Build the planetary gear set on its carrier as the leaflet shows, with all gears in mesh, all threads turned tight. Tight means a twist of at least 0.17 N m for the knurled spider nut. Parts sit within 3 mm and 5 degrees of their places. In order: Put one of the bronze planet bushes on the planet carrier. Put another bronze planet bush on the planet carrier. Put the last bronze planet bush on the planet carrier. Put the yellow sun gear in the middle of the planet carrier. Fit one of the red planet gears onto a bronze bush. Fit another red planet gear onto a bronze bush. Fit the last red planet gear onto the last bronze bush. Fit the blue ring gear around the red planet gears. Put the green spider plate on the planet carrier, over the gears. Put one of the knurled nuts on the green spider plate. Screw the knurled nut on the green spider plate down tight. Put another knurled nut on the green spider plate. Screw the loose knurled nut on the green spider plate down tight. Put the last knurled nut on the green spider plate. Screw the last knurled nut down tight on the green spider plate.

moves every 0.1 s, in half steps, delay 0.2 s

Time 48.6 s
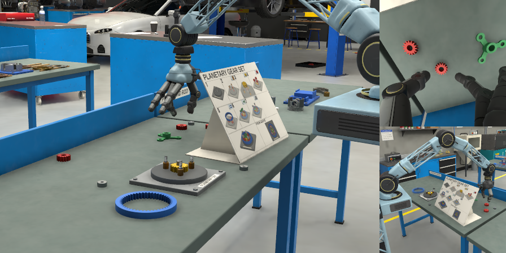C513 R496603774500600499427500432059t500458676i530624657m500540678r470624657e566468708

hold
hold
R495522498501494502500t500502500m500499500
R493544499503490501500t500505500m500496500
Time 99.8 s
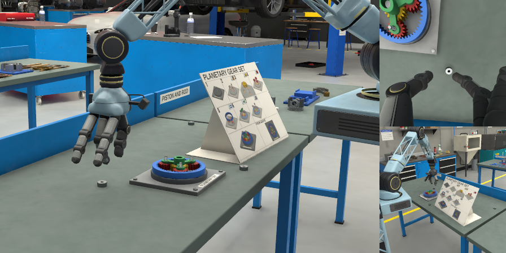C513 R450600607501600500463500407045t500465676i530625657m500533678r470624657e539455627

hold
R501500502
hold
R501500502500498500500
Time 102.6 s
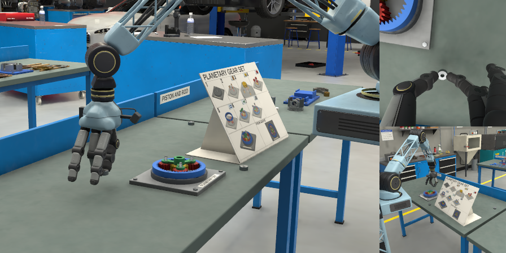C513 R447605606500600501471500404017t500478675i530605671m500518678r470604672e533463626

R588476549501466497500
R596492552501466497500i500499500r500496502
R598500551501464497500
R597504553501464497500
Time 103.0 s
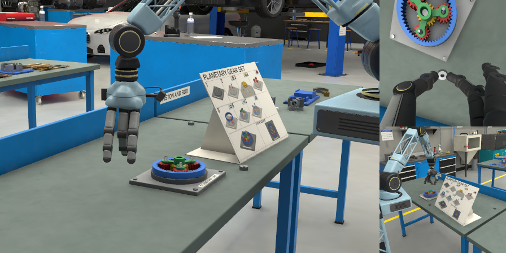C513 R464595614500600501496501400017t500478675i530598676m500518678r470598675e544449634

R585510546501470497500i500498500r500499500
R566516536501478497500e524482517
R542516521501486497500i500497501
R518508509
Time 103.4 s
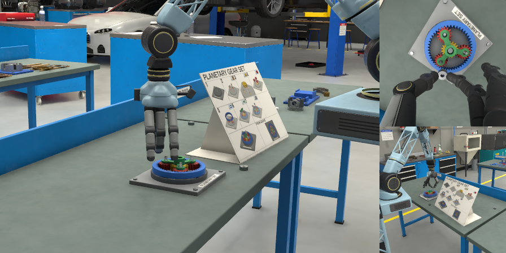C513 R483597624500600501520501402017t500478675i530596675m500518678r470594677e555440642

hold
hold
hold
R500504500
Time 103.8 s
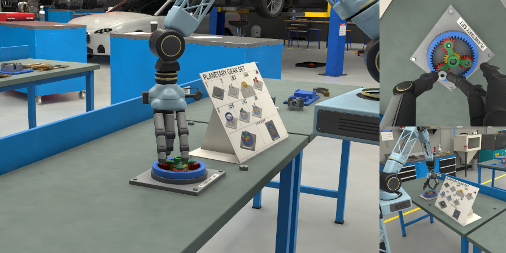C513 R487599626501600501525501403017t500478675i530594676m500518678r470594676e556439643

R500506500501500502500
R500508500
R502506499
R501508502
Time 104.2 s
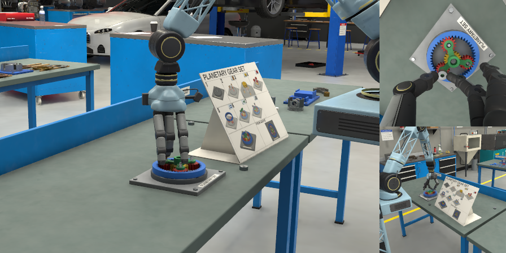C513 R487600626501600502525502403017t500478675i530594676m500518678r470594676e556439643

R501510502
R500512500
R500510500500504500500
R500506500500530500500
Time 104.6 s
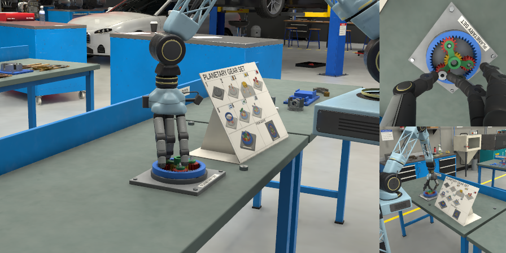C513 R487602626501600502525502403017t500478675i530594676m500518677r470594676e555440643

R500506500498558501500
R500506500499572503500
R500506500501576502500
R500506500500576500500
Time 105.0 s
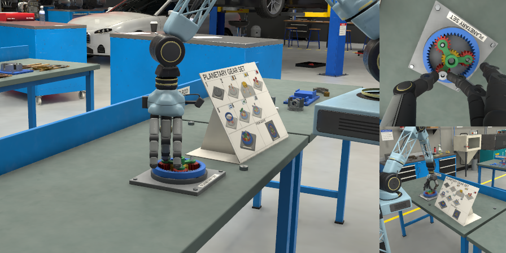C513 R487602626500600502496502400017t500479675i530594676m500519678r470594676e554440640

R500506500498576501500
R501506502498576501500
R500506500500574500500
R500506500500574500500
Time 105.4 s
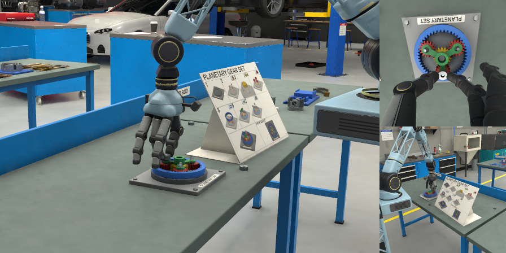C513 R487602627501600502443502418017t500479675i530594676m500519678r470594676e554439632

R500506500501570502500
R500506500499544503500e498502474
R500504500498516501500
R498506501500504500500
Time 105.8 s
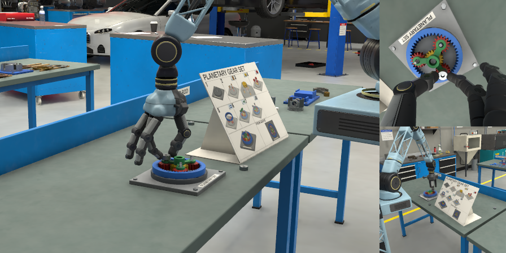C513 R487602627501600502410502456017t500479675i530594676m500519678r470594676e554439625

Rm500482493
hold
Rt500507498m500486495
R500504500t500502499m500495498
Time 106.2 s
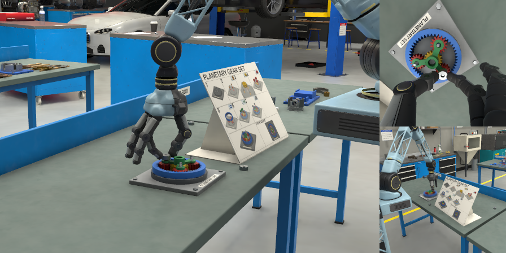C513 R487602627501600502409502459017t500479675i530594676m500519678r470594676e554439623

Rt500499500m500501500
hold
Rt500499500m500501500
Rt500499500
Rt500497500m500503500
R500500500t500494500i500510495m500507500r500510495
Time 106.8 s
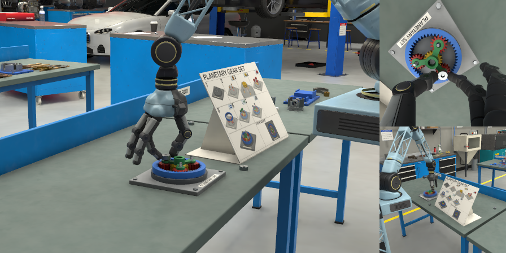C513 R487603627501600502409502459021t500477675i530594676m500521678r470594676e554439623

Rt500493501i500517491m500506500r500517491
Rt500496501i500517491m500503500r500517491
Ri500516489r500516489
Ri500514489r500514489
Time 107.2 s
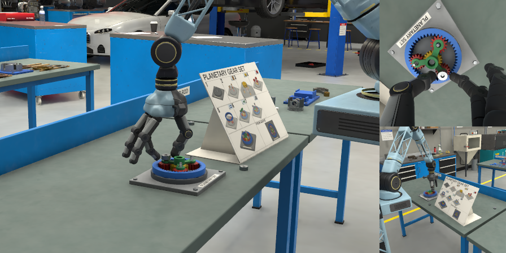C513 R487603627501600501409501459032t500471675i530606670m500527678r470606670e554439624

Ri500511491r500511491
hold
R500496500i500503497
R500480500498500501500i500502499
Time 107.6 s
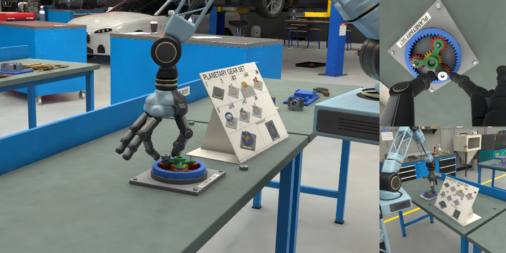C513 R487603627501600501409501459033t500471676i530622659m500527678r470622659e554439624

R501466502496500502500r500501499
R503474501
hold
hold
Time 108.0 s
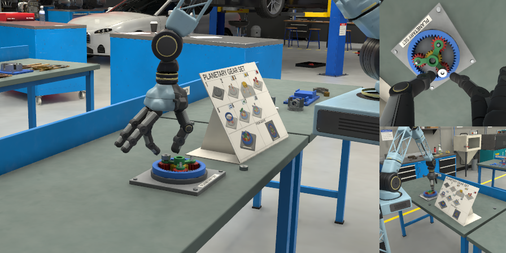C513 R487598627500600500409500459033t500471676i530625656m500527678r470624657e557437625

hold
R500500500500454500500t500502500m500498500
R497500499500408500500t500505500m500495500
R497500499500394500500t500505500m500495500
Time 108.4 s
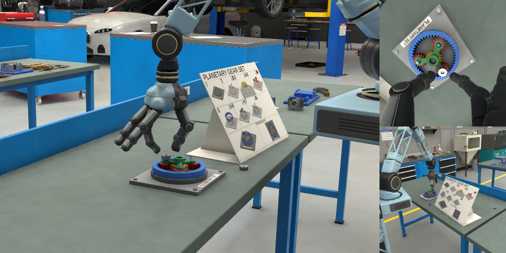C513 R487598626500600500410500456033t500471676i530625657m500527678r470624657e557436625

R499500498500396500500t500505500m500495500
R501500497500396500500t500505500m500495500
R502500499500398500500t500505500m500495500
R503500501500398500500t500505500m500495500
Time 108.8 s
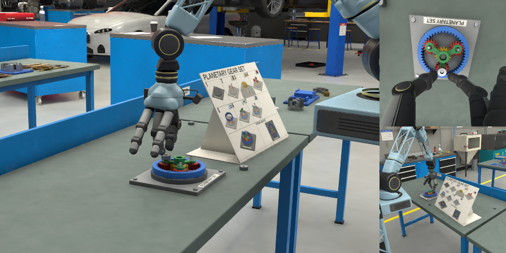C513 R486598626500600500469500405022t500476676i530625657m500521678r470624657e557437635

R503500501500398500500t500505500m500495500e501506545
R503500501500398500500t500505500m500495500
R502500499500396500500t500505500m500495500
R500500500500396500500t500505500m500495500
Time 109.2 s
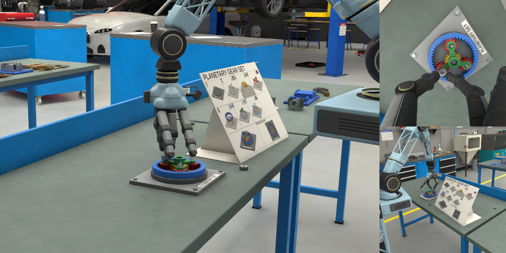C513 R487598626500600500544500410011t500481676i530625657m500516678r470624657e557438645

R501500502500398500500t500505500m500495500
R503500501500400500500t500505500m500495500
R501500502500400500500t500503500m500499500
R501500502500406500500t500503499i500499501m500494498r500499502
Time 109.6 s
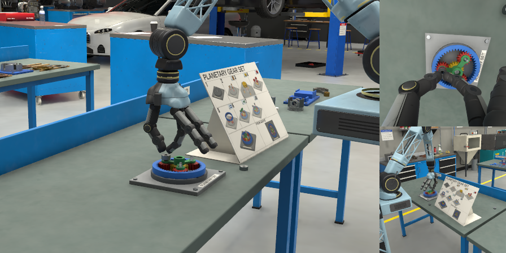C513 R487598626500600500595500468000t500487676i530625657m500510678r470624657e557441657

R500500500500418500500t500506497i500496504m500489495r500495505e499518537
R500500500500428500500t500507497i500492507m500488495r500493506
R502500499500440500500t500503499i500491507m500495498r500493506e498524544
R501500502500466500500r500493506
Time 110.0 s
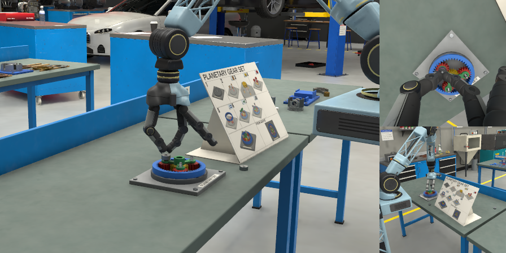C513 R487598626500600500594500534000t500489676i530623659m500508678r470622659e557445667

Rt500502499i500497502m500496498r500494505
Ri500496503m500496498r500497502
R499500498500500500500i500496503r500501499
hold
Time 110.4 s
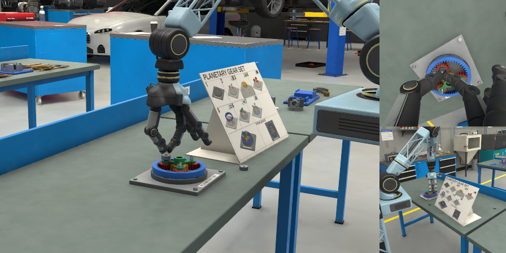C513 R487598626500600500584500554000t500489676i530615665m500508678r470614666e557448673

Rt500502499i500499500
R500502500
R501514502i500499500e491518518
R502524504500510500500m500497499e486526525
R502518504500544500500t500502499e490508498
